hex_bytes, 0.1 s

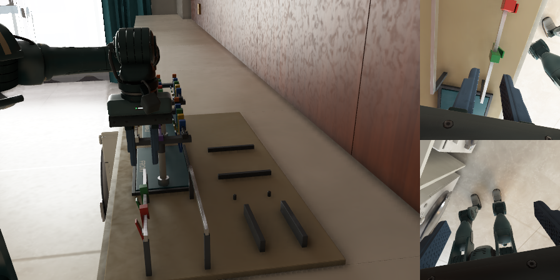R -362 223 324, 0 100 0, -58 0 -82, 110. L -129 319 708, -1 100 2, -99 0 -15, 29. Base. Camera 481, -1 37 93, 100 2 0

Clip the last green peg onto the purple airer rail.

80080080080080080000081E80985881E812800BDA800800800
